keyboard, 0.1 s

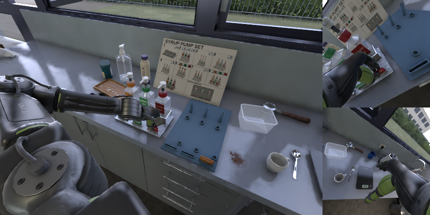R 492 203 209, 0 100 0, 74 0 67, 96, tips 15 -12 123, 21 106 124, 4 106 125, -13 107 122, -28 104 102. L -36 533 482, 2 100 5, -51 6 -86, 0, tips 14 -39 124, 23 -53 125, 5 -53 125, -10 -43 56, -22 -41 51. Base. Head 48 41. Camera 575, 0 66 76, 100 0 0

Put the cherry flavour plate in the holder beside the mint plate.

-
